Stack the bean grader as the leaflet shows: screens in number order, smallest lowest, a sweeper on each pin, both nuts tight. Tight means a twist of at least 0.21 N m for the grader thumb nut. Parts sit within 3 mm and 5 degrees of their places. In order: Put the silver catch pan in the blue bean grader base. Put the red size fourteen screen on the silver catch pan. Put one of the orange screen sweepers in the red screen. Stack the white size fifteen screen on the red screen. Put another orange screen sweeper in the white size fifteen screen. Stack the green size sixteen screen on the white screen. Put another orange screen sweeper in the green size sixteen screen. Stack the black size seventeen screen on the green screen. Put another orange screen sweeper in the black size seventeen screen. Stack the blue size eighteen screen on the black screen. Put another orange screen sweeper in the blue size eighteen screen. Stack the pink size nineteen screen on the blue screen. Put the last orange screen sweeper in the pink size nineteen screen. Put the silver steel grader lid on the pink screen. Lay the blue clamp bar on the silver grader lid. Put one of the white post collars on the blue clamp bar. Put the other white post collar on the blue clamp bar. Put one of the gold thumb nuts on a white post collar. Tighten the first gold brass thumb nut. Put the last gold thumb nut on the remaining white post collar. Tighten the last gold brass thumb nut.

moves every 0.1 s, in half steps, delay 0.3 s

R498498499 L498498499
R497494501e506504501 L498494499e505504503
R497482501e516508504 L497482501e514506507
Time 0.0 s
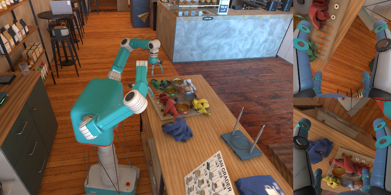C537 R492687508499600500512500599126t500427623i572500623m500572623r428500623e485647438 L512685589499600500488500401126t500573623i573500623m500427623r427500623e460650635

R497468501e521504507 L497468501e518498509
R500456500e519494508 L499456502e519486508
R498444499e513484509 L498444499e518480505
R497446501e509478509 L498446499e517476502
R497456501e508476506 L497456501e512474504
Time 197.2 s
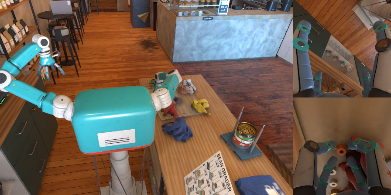C537 R529762609500600500587500451032t500477623i523500623m500523623r477500623e548675548 L349655516500600499598500518126t500573623i573500623m500427623r427500623e315634461

hold
Rt500508500i492500500m500492500r508500500
Rt500503499i495500498m500495498r505500498
Rt500514494i480500490m500480490r520500490
Rt500504500i496500500m500496500r504500500
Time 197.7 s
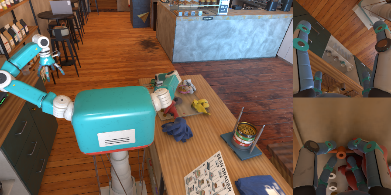C537 R529764609500600500587500451032t500477623i523500623m500523623r477500623e548676548 L349655516500600499598500518126t500573623i573500623m500427623r427500623e315634461

Rt500501502i503500503m500501503r497500503
Rt500506496i490500495m500492496r510500495
Rt500518487i473500480m500474480r527500480
Rt500529477i462500464m500462464r538500464
R499490497t500527481i463500467m500464468r536500468
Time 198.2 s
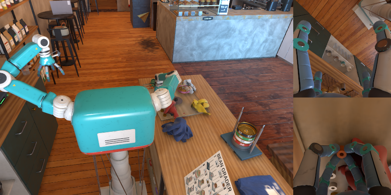C537 R529764609500600500587500451016t500485623i515500622m500514622r485500622e548676548 L349655516500600499598500518126t500573623i573500623m500427623r427500623e315634461

R499472497t500526481m500465470
R491452500
R476434499m500465469
R458438498500506500500i464500466m500465468
R448462500500520500500
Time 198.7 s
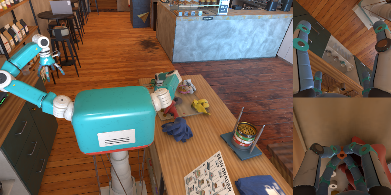C537 R529761609500600500587500451009t500488621i512500621m500511620r488500620e549674547 L349655516500600499598500518126t500573623i573500623m500427623r427500623e315634461

R434482501500530500500
R418486502497532501500e442492515
R407484501500532500500
R402484500500532500500
R405484500500530500500
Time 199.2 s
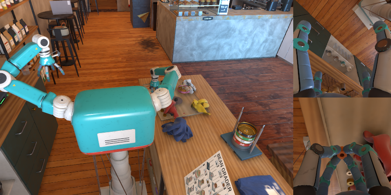C537 R517750610500600500580500439009t500488620i512500621m500511620r488500620e545667549 L349655516500600499598500518126t500573623i573500623m500427623r427500623e315634461

R409484501500530500500
R423486500500526500500
R445490498502518501500
R470492498502510501500
R489496499
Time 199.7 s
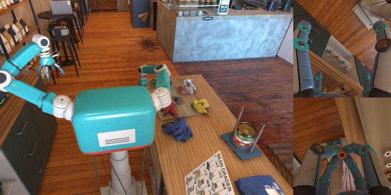C537 R491746611500600499558500419009t500488620i512500621m500511620r488500620e526667552 L349655516500600499598500518126t500573623i573500623m500427623r427500623e315634461

hold
hold
hold
B496500501
B483500503
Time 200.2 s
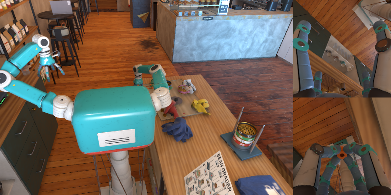C537 R483745611500600500550500414009t500488620i512500621m500511620r488500620e519668552 L349655516500600499598500518126t500573623i573500623m500427623r427500623e315634461

B469500507
B461500510
B461500511
B468500511
B483500508
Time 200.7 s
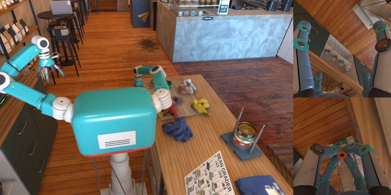C537 R483746604500600499551500414009t500488620i512500621m500511620r488500620e520668545 L350655509501600499598500518126t500573623i573500623m500427623r427500623e317634453

Ri463500465
hold
hold
hold
hold
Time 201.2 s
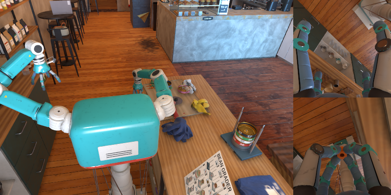C537 R482745591499600500553500415009t500488620i512500621m500511620r488500620e520668534 L351654493500600500598500521126t500573623i573500623m500427623r427500623e319634438

hold
hold
hold
hold
R518490487500504500500 B500500500
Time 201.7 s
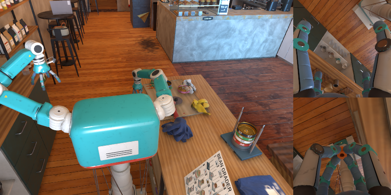C537 R482745591499600500553500415009t500488620i512500621m500511620r488500620e520668534 L351655492500600499598500521126t500573623i573500623m500427623r427500623e319634437

R537486477500508500500
R564476461500512500500
R580470447500516500500
R586466439500520500500
R586468439500520500500
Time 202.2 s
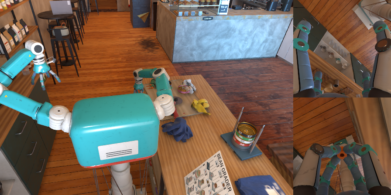C537 R486744589500600500551500414009t500488620i512500621m500511620r488500620e526664534 L351655493501600499598500521126t500573623i573500623m500427623r427500623e319634437

R588468440498518499500
R588468440498518499500
R590468441500520500500t500525482i463500464m500465469
R588468440500520500500
R588466440498518499500
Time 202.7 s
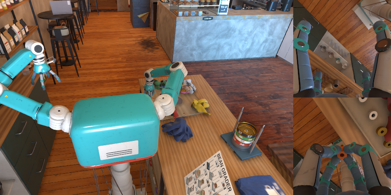C537 R509736574500600500535501406009t500488620i512500621m500511620r488500620e554649527 L351655493501600499598500521126t500573623i573500623m500427623r427500623e319634437

R589468443498518499500e573476430
R589468443498520499500e570480424
R589468443500520500500
R589468443500518500500
R590466446498518499500
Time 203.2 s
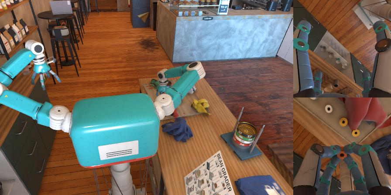C537 R533728558500600501517501402009t500488621i512500621m500511620r488500620e577641510 L351655493500600499598500521126t500573623i573500623m500427623r427500623e319634437

R591464451498520499500
R594464455498520499500
R594466455500518500500
R593466457500518500500
R594464455498520499500e521528418
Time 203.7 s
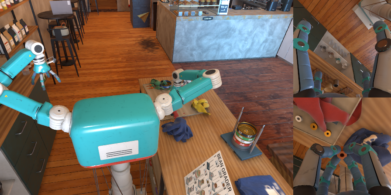C537 R558719543500600501498501400009t500488621i512500621m500511620r488500620e594641484 L351655493500600499598500521126t500573623i573500623m500427623r427500623e319634437

R594464455498520499500e515530424
R595464457500518500500e510526430
R595464457500518500500e505522439
R593466457498518499500e502518449
R593466457498520499500e500516457
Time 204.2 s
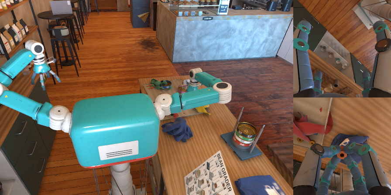C537 R584710530500600500480500402009t500488621i512500621m500511620r488500620e601649460 L351655493500600499598500521126t500573623i573500623m500427623r427500623e319634437

R594466455500522500500
R592468449500522500500
R589474443500520500500t500525481i463500463m500466470
R585478438501518498500e493490467
R581482432499518497500e489478465
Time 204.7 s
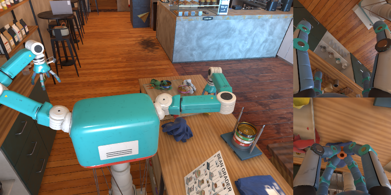C537 R610701518499600500462500408009t500488621i512500621m500511620r488500620e602653446 L351655493500600499598500521126t500573623i573500623m500427623r427500623e319634437

R579484428498518499500e489480469
R580486427500518500500e493490476
R579488424500518500500e491482479
R578488426500518500500
R578486426500520500500
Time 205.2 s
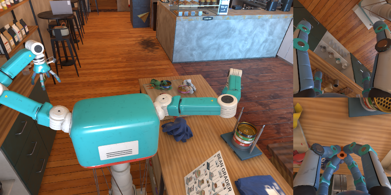C537 R633695500500600500446500416009t500488621i512500621m500511620r488500620e599651437 L351655493500600499598500521126t500573623i573500623m500427623r427500623e319634437

R578490426498520499500
R575500431498520499500
R560538455501514498500
R542578481e511534517
R528596499e511542517
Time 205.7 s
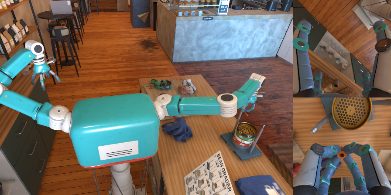C537 R655692479499600500431500428009t500488621i512500621m500511620r488500620e598647435 L351655492500600499598500521126t500573623i573500623m500427623r427500623e319634437

R520596506e509540518
R513574505
R508548502
R504522502
hold
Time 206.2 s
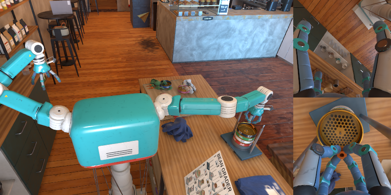C537 R666712473500600500427500432009t500488621i512500621m500511620r488500620e601655441 L351654493500600499598500521126t500573623i573500623m500427623r427500623e319634437

hold
hold
R500514500i463500462
R501530503499500502500
R501532503
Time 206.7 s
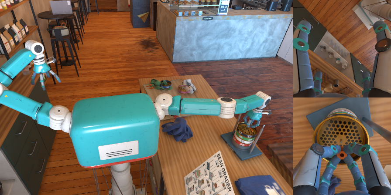C537 R667719473500600500427501432009t500488621i512500621m500511620r488500620e602658443 L351655493500600499598500521126t500573623i573500623m500427623r427500623e319634437

R501524503
R498518499
R499512497
R501512498
R500512500
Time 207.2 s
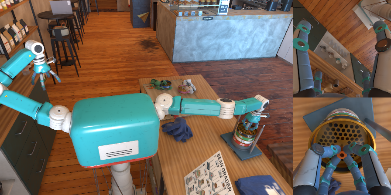C537 R667726474499600500427500432009t500488621i512500621m500511620r488500620e602661445 L351655493500600499598500521126t500573623i573500623m500427623r427500623e319634437

R500512500
R501508498
R501504498
hold
hold
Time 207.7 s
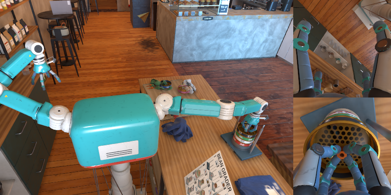C537 R667730474500600500427500432009t500488621i512500621m500511620r488500620e602663445 L351655493500600499598500521126t500573623i573500623m500427623r427500623e319634437

R500498500t500514492i477500484m500480488r521500487
Rt500501500i499500500m500499500r501500500
R500496500t500499500i501500500m500501500r499500500
R500492500t500497500i502500500m500502500r498500500
R500476500t500497499i503500499m500502499r497500499
R498454499t500491500i509500500m500509500r491500500
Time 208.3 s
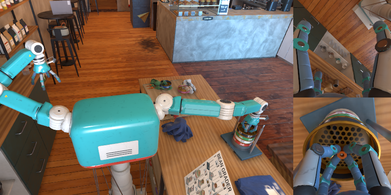C537 R667730474500600500427500432012t500487622i513500622m500513622r487500621e602663446 L351655493500600499598500521126t500573623i573500623m500427623r427500623e319634437

R499426497t500482501i519500501m500519501r482500501
R501402498t500475502i526500502m500526502r475500502e496460495
R500390500t500473502i529500502m500529502r471500502e496462500
R495394504t500472501i529500501m500530501r470500501e495464504
R477418526t500473500i529500500m500530500r470500500
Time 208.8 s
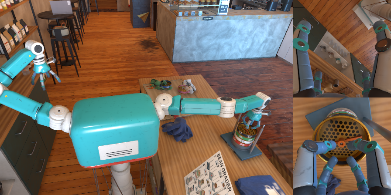C537 R667717474500600500427500432039t500472622i526500622m500525622r474500622e602658444 L351655492500600499598500521126t500573623i573500623m500427623r427500623e319634437

R455448551t500479500i525500499m500525499r475500499
R439478567498498499500m500516499
R432498577t500493499
R429506582t500497499e501502503
R429508582e504506514
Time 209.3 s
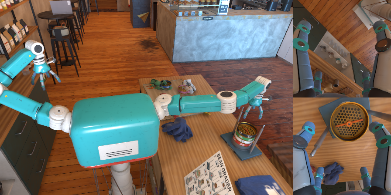C537 R661696482500600500427500432123t500432624i569500624m500568624r431500624e601649443 L351655493500600499598500521126t500573623i573500623m500427623r427500623e319634437

R427508582
R427508582
R427508582
R428508580
R427506579
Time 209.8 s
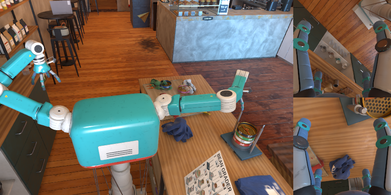C537 R641699505500600500427500431126t500427623i573500623m500573623r427500623e601648444 L351655493500600499598500521126t500573623i573500623m500427623r427500623e319634437

R422502574500498500500
R414496563e500500538
R408492551
R402486539
R397484532
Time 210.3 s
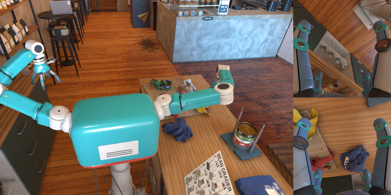C537 R620701527500600499428500431126t500427623i573500623m500573623r427500623e601645456 L351655493500600499598500521126t500573623i573500623m500427623r427500623e319634437

R396480529
R396478529
R397476527500498500500
R399474524
R400468522
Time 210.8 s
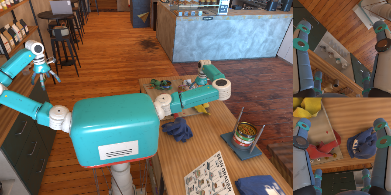C537 R592697537500600500428500431126t500427623i573500623m500573623r427500623e600644465 L351655493500600499598500521126t500573623i573500623m500427623r427500623e319634437

R401460520
R403452517
R404448515502498501500
R406446516e467474555
R406446516e458468557
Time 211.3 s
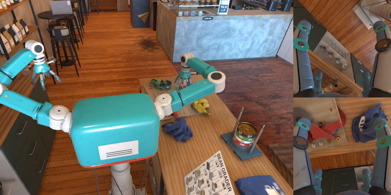C537 R564689544500600499429500430126t500427623i573500623m500573623r427500623e596641478 L351655493500600499598500521126t500573623i573500623m500427623r427500623e319634437

R407446514
R407448514
R406446516
R404446515
R407448514500498500500
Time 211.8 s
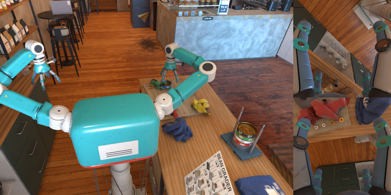C537 R538674549500600500429500429126t500427623i573500623m500573623r427500623e586634494 L351655493500600499598500521126t500573623i573500623m500427623r427500623e319634437

R412450512e429466540
R432460509
R454472505
R480486503
R496494500
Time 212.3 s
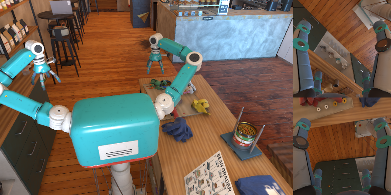C537 R512661554500600500430500429126t500427623i573500623m500573623r427500623e568625508 L351655493500600499598500521126t500573623i573500623m500427623r427500623e319634437

hold
hold
hold
B504500500
B512500501
B519500502
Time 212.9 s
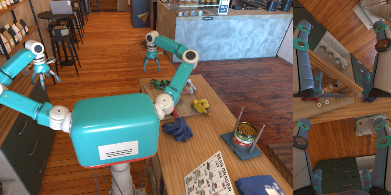C537 R508659555500600500430500429126t500427623i573500623m500573623r427500623e563623511 L351655493500600499598500521126t500573623i573500623m500427623r427500623e319634437

B527500503
B535500504
B541500506
B548501506
B554501506
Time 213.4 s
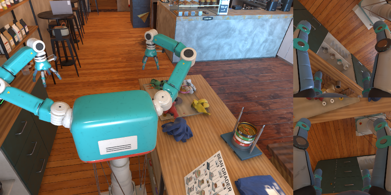C537 R506658564500600500430500429126t500427623i573500623m500573623r427500623e561623519 L349655502500600499598500521126t500573623i573500623m500427623r427500623e317634445

B559501504
B564501504
B566501504
B569502503
B570502502
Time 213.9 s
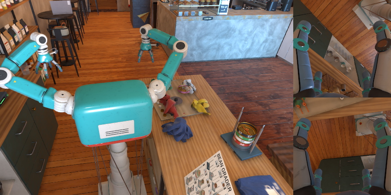C537 R497659594500600500432500427126t500427623i573500623m500573623r427500623e553623548 L341655528500600499597500523126t500573623i573500623m500427623r427500623e311634469

B570502501
B569502500
B566502500
B564502499
B560502498
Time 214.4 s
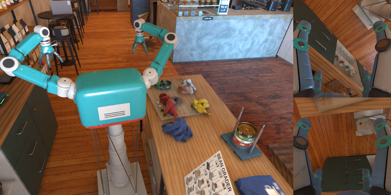C537 R484659633500600500434500425126t500427623i573500623m500573623r427500623e542623587 L330655563500600499597500526126t500573623i573500623m500427623r427500623e302634502

B555501496
B550501494
R503496495 B544501494
B537501494
B529501493
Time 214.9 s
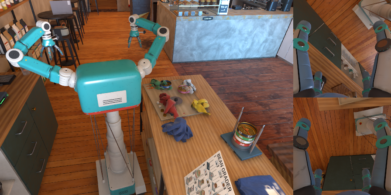C537 R472659666500600500435500424126t500427623i573500623m500573623r427500623e531623623 L320655592501600499596500528126t500573623i573500623m500427623r427500623e293634531

B522501492
B514501491
hold
hold
hold
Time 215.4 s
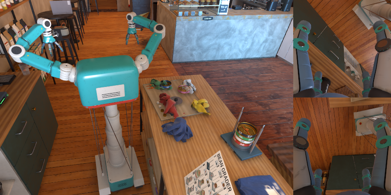C537 R467659682500600500436500423126t500427623i573500623m500573623r427500623e525623642 L315655607501600499596500529126t500573623i573500623m500427623r427500623e288634548

hold
hold
hold
hold
hold
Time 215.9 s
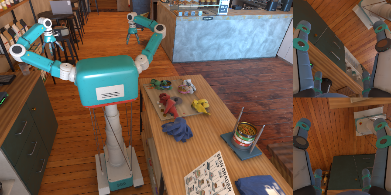C537 R468658681500600500435500424126t500427623i573500623m500573623r427500623e526623642 L316655609500600499596500528126t500573623i573500623m500427623r427500623e287634551

hold
hold
R519510503500498500500
R539522507
R564536511500496500500
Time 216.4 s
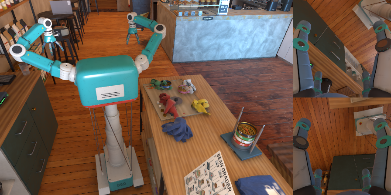C537 R468659682500600500435500424126t500427623i573500623m500573623r427500623e526623642 L316655609500600499596500528126t500573623i573500623m500427623r427500623e287634551

R580548515500492500500
R590556518500492500500
R593556517500494500500
R591554516500494500500
R591554516500492500500
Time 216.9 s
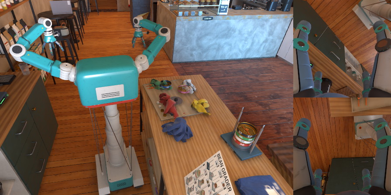C537 R484668685500600500438500421126t500427623i573500623m500573623r427500623e535628639 L316655609501600499596500528126t500573623i573500623m500427623r427500623e287634551

R590556518500492500500
R592556519500494500500
R592556519500494500500
R590556518502492501500e523514478
R591556516502492501500
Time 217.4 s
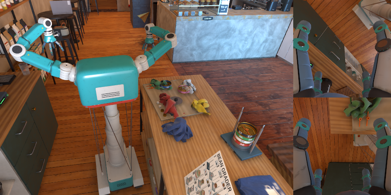C537 R509685690500600499444499417126t500427623i573500623m500573623r427500623e548637631 L316655609501600499596500528126t500573623i573500623m500427623r427500623e287634551

R591554516501492498500
R590556518501492498500
R589558515500492500500
R584562504500492500500
R575568487502492501500
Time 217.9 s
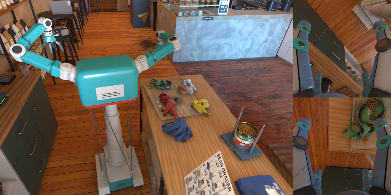C537 R534701695500600500450500413126t500427623i573500623m500573623r427500623e554642626 L316655609500600499596500528126t500573623i573500623m500427623r427500623e287634551

R556574462502492501500
R538578441500494500500
R522576428501492498500
R512572422501490498500
R496564418500492500500
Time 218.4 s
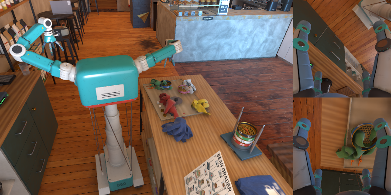C537 R554720691500600500457500410126t500427623i573500623m500573623r427500623e558647622 L316655609501600499596500528126t500573623i573500623m500427623r427500623e287634551

R480556419499494502500
R475538437
R478520457500498500500
R487508477
hold
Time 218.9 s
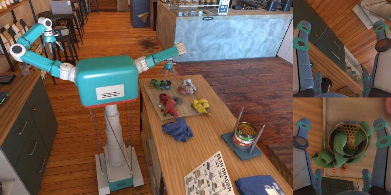C537 R553739669500600500464500407126t500427623i573500623m500573623r427500623e564647610 L316655609500600499596500528126t500573623i573500623m500427623r427500623e287634551

hold
hold
hold
R498510499
R499528497
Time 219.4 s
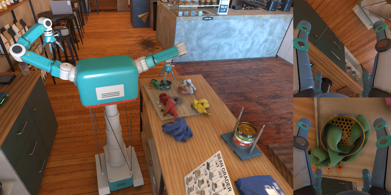C537 R551741665500600500464500407126t500427623i573500623m500573623r427500623e564646607 L316655609500600499596500528126t500573623i573500623m500427623r427500623e287634551

R498548495
R497562494502500501500
R497558496
R499546497
R500532500
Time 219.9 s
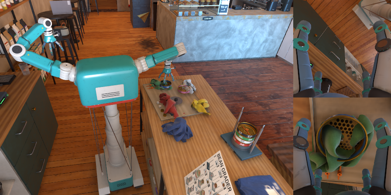C537 R550749665500600500464500407126t500427623i573500623m500573623r427500623e564648610 L316655609500600499596500528126t500573623i573500623m500427623r427500623e287634551

R500522500e492506519
hold
R500500500
hold
hold
